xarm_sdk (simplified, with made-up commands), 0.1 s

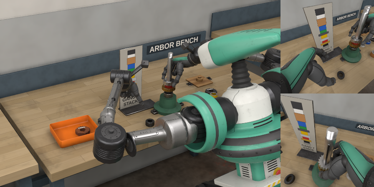R 552 -2 142, 3 50 -87, 100 -6 0, 45, tips 15 5 124, 14 87 125, 7 44 69, -10 40 61, -22 40 55. L 498 192 134, -8 -49 -87, -98 19 -1, 68, tips 15 -5 124, 24 -88 125, 6 -89 125, -10 -40 66, -22 -39 60. Base. Camera -769 1017 957, 74 -49 -47, -54 -84 2
right.set_servo_cartesian([552.2, -2.3, 142.1, 179.9, -29.8, 86.6])
right.set_gripper_position(400)
right.move_thumb(15.1, 5.2, 124.2)
right.move_index(14.5, 87.1, 125.4)
right.move_middle(6.6, 43.5, 68.7)
right.move_ring(-10.0, 39.9, 61.1)
right.move_little(-21.5, 39.9, 54.5)
left.set_servo_cartesian([498.2, 192.0, 134.1, -179.3, -29.7, -101.3])
left.set_gripper_position(606)
left.move_thumb(14.6, -5.1, 124.3)
left.move_index(23.7, -88.3, 125.3)
left.move_middle(6.0, -88.8, 125.0)
left.move_ring(-9.7, -40.2, 65.8)
left.move_little(-21.5, -39.0, 59.6)
base.move(0.0, 0.0, 0.0)

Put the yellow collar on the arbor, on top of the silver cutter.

right.set_servo_cartesian([551.8, -6.4, 142.6, 179.9, -29.8, 86.6])
right.set_gripper_position(399)
right.move_thumb(15.1, 5.3, 124.2)
right.move_index(14.5, 87.5, 125.3)
right.move_middle(6.6, 43.5, 73.4)
right.move_ring(-10.0, 39.9, 63.1)
right.move_little(-21.0, 39.6, 58.5)
left.set_servo_cartesian([498.2, 192.1, 134.2, -179.2, -29.7, -101.3])
left.set_gripper_position(605)
left.move_thumb(14.7, -5.2, 124.3)
left.move_index(23.7, -88.7, 125.3)
left.move_middle(6.0, -89.2, 125.1)
left.move_little(-21.4, -39.1, 59.7)
base.move(0.1, -0.1, 0.0)
